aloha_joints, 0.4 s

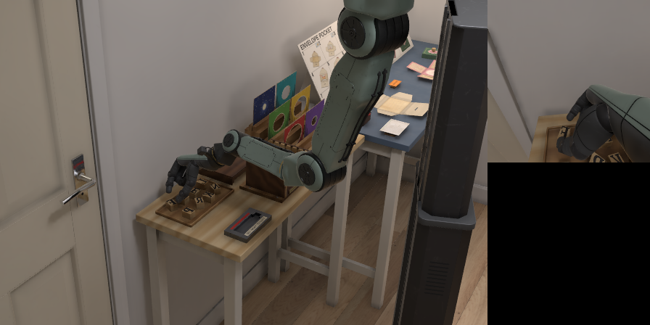R joints 40 11 73 34 -45 0, 610 -276 59, 39 39 -83, 71 -71 0, 23, tips 20 27 149, 20 85 150, 8 52 89, -13 49 79. Torso joints 792. Base. Camera 80 1403 1181, 16 -85 -50, -98 -19 1
[0.705, 0.190, 1.268, 0.593, -0.788, 0.002, 0.20, 0.020, 0.027, 0.149, 0.020, 0.085, 0.150, 0.008, 0.052, 0.089, -0.013, 0.049, 0.079, 0.792, 0.000, 0.000, 0.000]

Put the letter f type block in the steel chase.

[0.695, 0.224, 1.144, 0.648, -0.714, -0.072, 0.20, 0.020, 0.027, 0.149, 0.019, 0.085, 0.150, 0.008, 0.052, 0.089, -0.013, 0.049, 0.079, 0.792, 0.000, 0.000, 0.000]
